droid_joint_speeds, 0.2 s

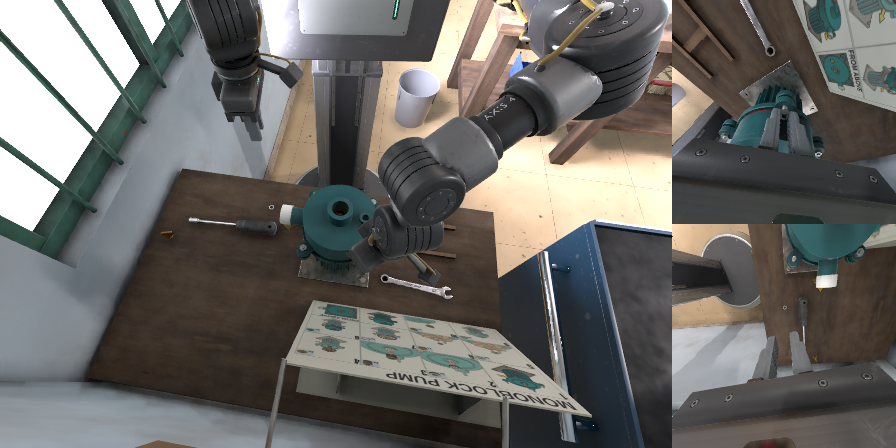R joints 122 28 -101 143 -70 21 -64, 348 -182 302, 0 0 -100, 100 0 0, 18. L joints 101 3 -116 76 -62 30 22, 542 31 172, -19 -14 -97, 60 -80 0, 12. Torso joints 781. Base. Camera 770 -37 758, -45 1 -89, -1 100 1

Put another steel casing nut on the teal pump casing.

[0.00, 0.00, 0.00, 0.00, 0.00, 0.00, 0.00, 0.84, -0.04, -0.01, -0.01, -0.02, 0.02, -0.03, -0.01, 1.00, 0.000, 0.000, 0.000, 0.00]
